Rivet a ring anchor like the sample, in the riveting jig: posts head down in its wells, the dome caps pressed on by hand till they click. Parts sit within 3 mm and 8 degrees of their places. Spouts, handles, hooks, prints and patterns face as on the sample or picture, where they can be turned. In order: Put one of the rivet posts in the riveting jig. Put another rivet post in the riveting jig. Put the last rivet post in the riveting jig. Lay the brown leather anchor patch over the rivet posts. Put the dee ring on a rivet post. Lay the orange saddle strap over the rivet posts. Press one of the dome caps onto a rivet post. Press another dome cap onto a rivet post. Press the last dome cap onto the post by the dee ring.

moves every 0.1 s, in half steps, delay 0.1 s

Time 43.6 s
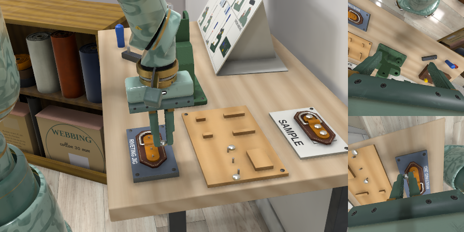C531 R488611413502600500402501483013e471502369 L466566492500600500458500591110e430500554

hold
hold
hold
R500510500
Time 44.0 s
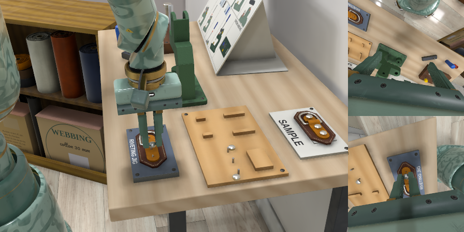C531 R485612414501600500402501483013e471502369 L466566492500600500458500591110e430500554

R499522498
R497524499
R498518501
R500514500
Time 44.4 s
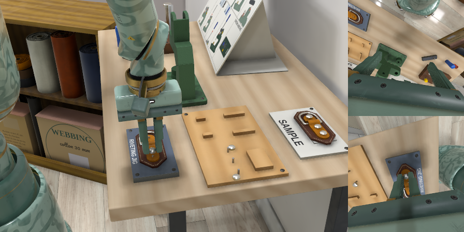C531 R485616414501600500402501482013e473505370 L466566492500600500458500591110e430500554

R500510500
hold
hold
R500510500
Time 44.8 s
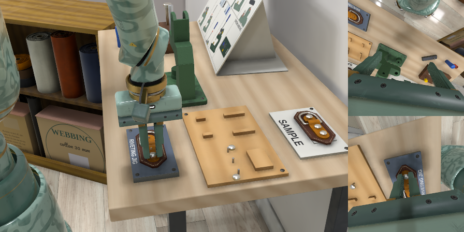C531 R485618414501600500402501482013e474507371 L466566492500600500458500591110e430500554

R500518500
R499526498
R499530498
R501528497
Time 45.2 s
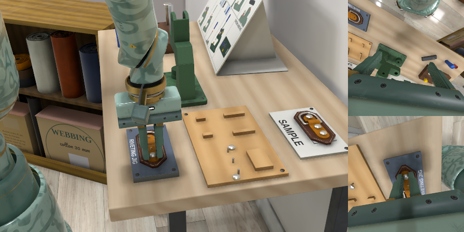C531 R485619414501600499402501482014e474507371 L465566492500600500458500591110e430500554

R501528497
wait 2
R501516497
R501504497
R502500499
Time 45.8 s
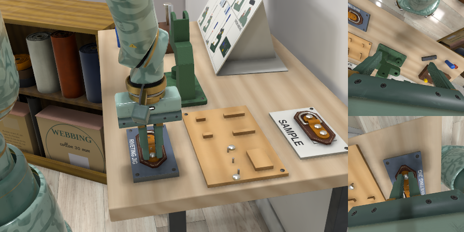C531 R485619414501600499402501482013e474507371 L466567492500600500458500591110e430500554

R500498500500500500510
R500496500
hold
hold
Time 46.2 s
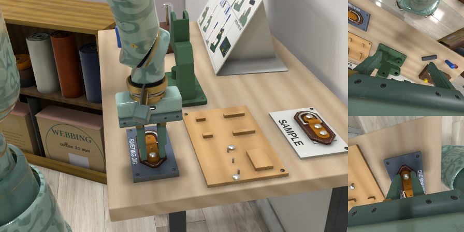C531 R485619414501600499402501482023e474507371 L466566492500600500458500591110e430500554

hold
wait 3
R497500499
hold
hold
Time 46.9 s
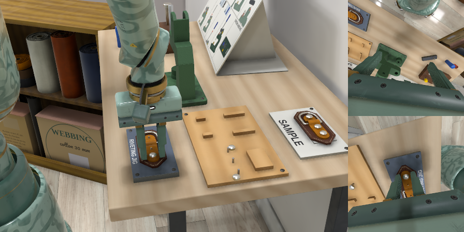C531 R485619414501600500402501482023e474507371 L466566492500600500458500591110e430500554

R500500500
hold
R500498500
R498484501
R502470499e484484484
R525468490500504500500
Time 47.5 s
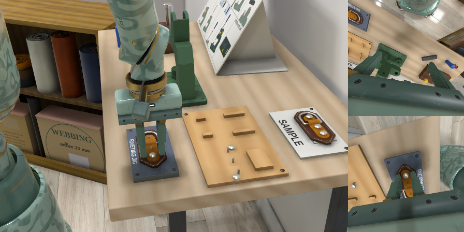C531 R485617414501600500402501482023e474506371 L466566492500600500458500591110e430500554

R550474480500508500500
R573486472500510500500
R587496464500512500500
R592500461498512501500
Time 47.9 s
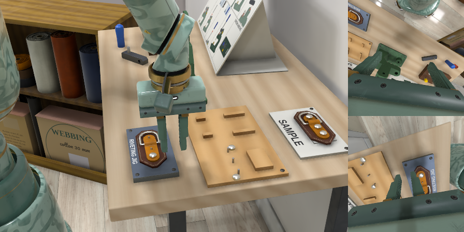C531 R497612409501600500401501489023e471503368 L466566492500600500458500591110e430500554

R593502463497512499500
R590504465499512498500
R579508467500512500500
R551510479
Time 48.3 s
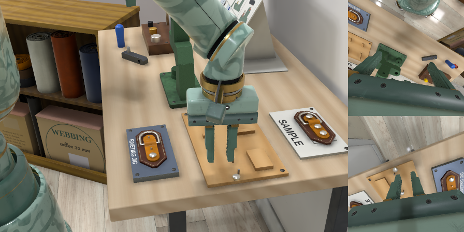C531 R517613401500600500400500498023e474507370 L466566492500600500458500591110e430500554

R523510491499504498500
R505506497
hold
hold
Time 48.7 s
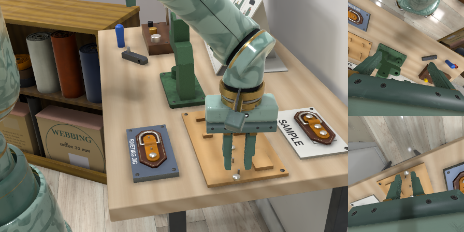C531 R522614399500600499400500501023e476510373 L466566492500600500458500591110e430500554

hold
R498508501
R499518498502498499500
R499522498
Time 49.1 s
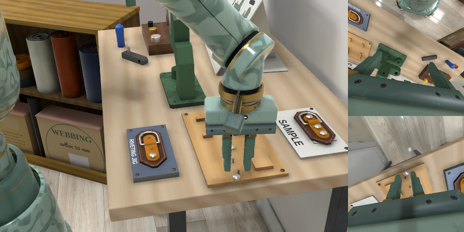C531 R522616399500600499400500500023e476511373 L466566492500600500458500591110e430500554

R499520498
R500518500
R500514500
R497508499
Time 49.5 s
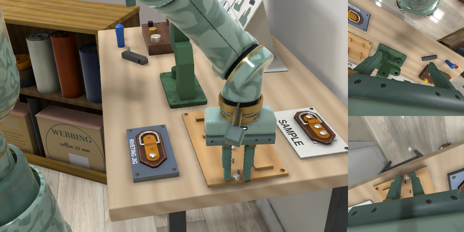C531 R522620399501600500400501500023e477514374 L466566492500600500458500591110e430500554

hold
hold
R500500500500500500477
R500500500
hold
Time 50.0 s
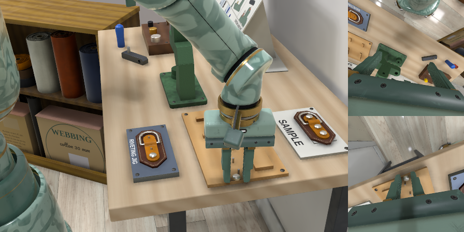C531 R522621399501600500400501500023e478514374 L466566492500600500458500591110e430500554

hold
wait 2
R500480500
R496462501
R478456510500498500500
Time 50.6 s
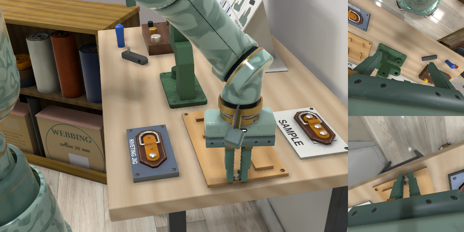C531 R522620399501600500400501500013e477514373 L466567492500600500458500591110e430500554

R457458522500494500500
R433472536500492500500
R411488547500488500500
R403496550500486500500
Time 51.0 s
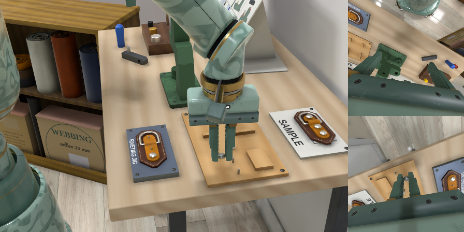C531 R513612403501600500400501496013e473506370 L466566492500600500458500591110e430500554

R401498551499488503500
R403500550499488503500
R410502545501490502500
R437504531501492502500
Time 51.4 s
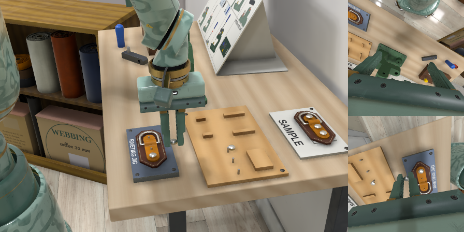C531 R492611414501600499401501486013e473501373 L466566492499600500458500591110e430500554

R471506515
R491506504
hold
R500498500
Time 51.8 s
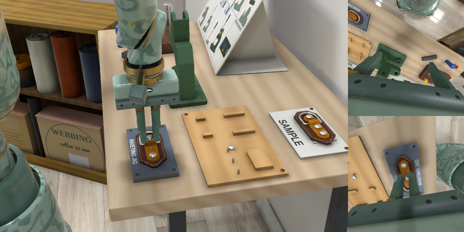C531 R484613419500600500402500483013e475501375 L466566492500600500458500591110e430500554

hold
R500500500
R500510500
R500520500
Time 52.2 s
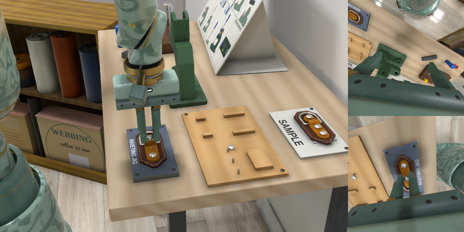C531 R484613419500600500402500483013e475501375 L466566492500600500458500591110e430500554

R500522500
R500518500
R500514500
R500510500
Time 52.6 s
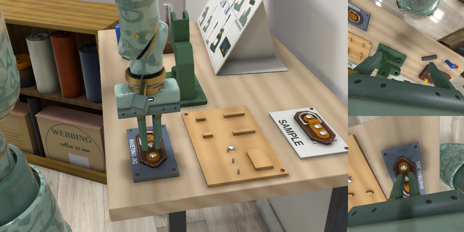C531 R484618419500600499402500483013e477504377 L466566492500600500458500591110e430500554

hold
hold
R497502499
R497508499
R499516498
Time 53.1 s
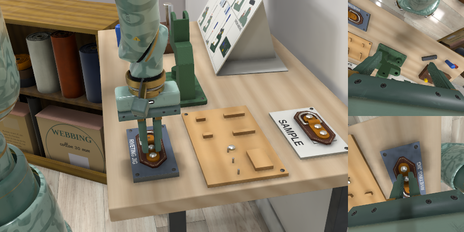C531 R484619419501600500402500483013e477505377 L466566492500600500458500591110e430500554

R499524498500500500500
R499530498
R499530498
hold
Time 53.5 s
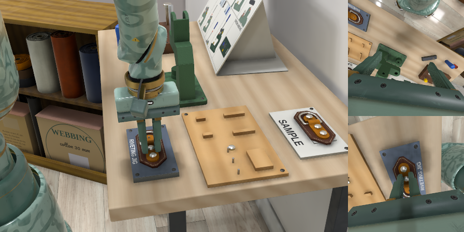C531 R484619419501600500402501483013e478506377 L465566492500600500458500591110e430500554

hold
hold
R501516497e500520493
R501506497e497510492
R499500498
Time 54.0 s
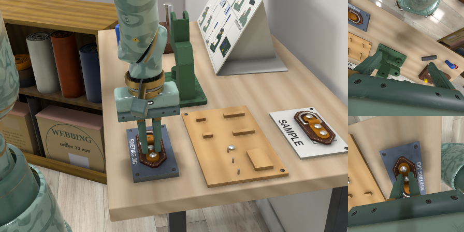C531 R484619419501600499402501483013e478506377 L466567492500600500458500591110e430500554

R500498500500500500510
R500496500
hold
hold
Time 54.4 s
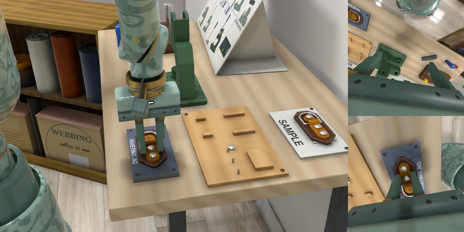C531 R484619419500600500402500483023e477506377 L466566492500600500458500591110e430500554

hold
hold
R497484499
R503468501500502500500
R528466502500510500500
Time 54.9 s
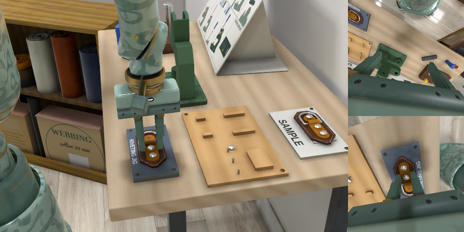C531 R484616419500600500401500483023e477505376 L466566492500600500458500591110e430500554

R554476504500520500500
R575488507500530500500
R586496509500534500500
R591500508499534498500
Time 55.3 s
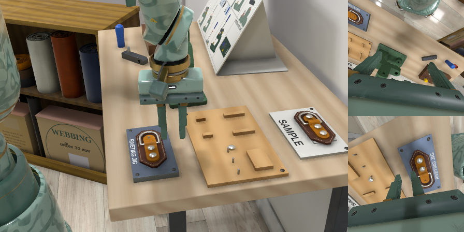C531 R497612420500600500400500501023e477500378 L466566492500600500458500591110e430500554

R593502509499536498500
R592504510500536500500
R585508507500532500500
R556512503499522498500
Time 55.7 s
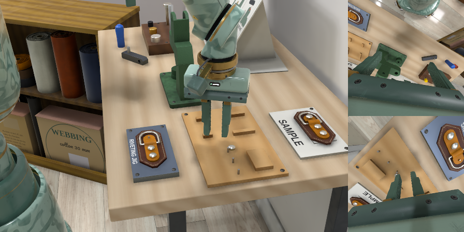C531 R518612422500600500404500527023e482504386 L466566492500600500458500591110e430500554

R523512501499510498500
R506506501
hold
hold
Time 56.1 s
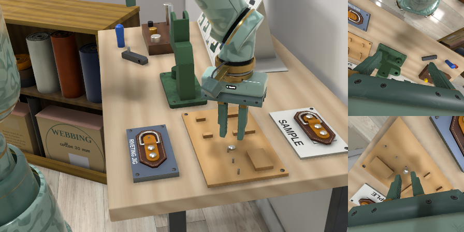C531 R523614423501600499406501534023e484508390 L466566492500600500458500591110e430500554

R499508498
R499518498
R500522500
R500520500
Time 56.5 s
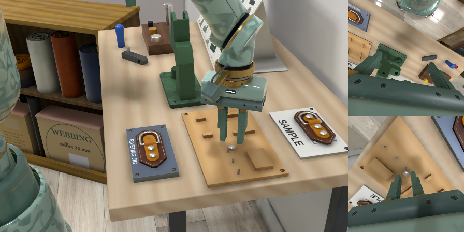C531 R523617422501600499406501534023e485509390 L466566492500600500458500591110e430500554

R498518501
R498514501502500499500
hold
hold
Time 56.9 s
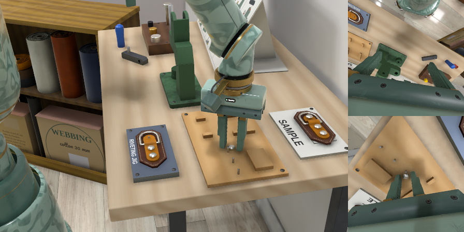C531 R523621422501600500406501534023e485512391 L466566492500600500458500591110e430500554

R500500500
R500500500500500500477
hold
hold
hold
